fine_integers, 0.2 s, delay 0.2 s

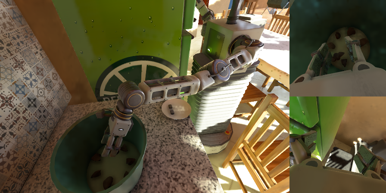R 315 -665 454, 77 17 -61, 24 -97 3, 112. L 820 666 157, 51 26 -82, 25 -96 -15, 51. Camera 655 942 613, 1 -77 -64, -99 7 -10
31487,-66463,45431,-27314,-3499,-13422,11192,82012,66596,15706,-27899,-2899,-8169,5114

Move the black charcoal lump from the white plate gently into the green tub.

31466,-66435,45451,-27310,-3505,-13438,11194,82501,66952,9319,-27881,-2892,-8194,4521
